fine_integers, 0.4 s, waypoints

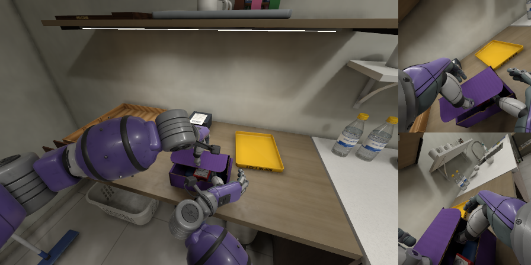R 471 -114 114, 95 -16 -26, -17 -99 -2, 70, tips 15 4 124, 21 89 126, 4 90 126, -12 90 122. L 493 -26 181, 16 -6 -98, -93 32 -17, 57, tips 15 -10 124, 21 -82 125, 4 -82 125, -12 -83 122. Base. Camera 106 -3 532, 82 -3 -57, -4 -100 0
47118,-11379,11376,24131,-2299,18604,7019,1520,425,12434,2105,8933,12576,407,8954,12569,-1231,9009,12152,49346,-2585,18125,-17552,24719,-2156,5687,1516,-1038,12418,2148,-8210,12506,389,-8241,12521,-1233,-8300,12162,0,0,0

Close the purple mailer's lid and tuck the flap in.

41447,-11526,12242,24740,-890,17666,7032,1528,429,12436,2127,8965,12572,412,8975,12570,-1226,9016,12147,49353,-2585,18092,-17546,24706,-2175,5495,1517,-1245,12417,2152,-8213,12504,392,-8245,12517,-1229,-8320,12148,7,-2,-1
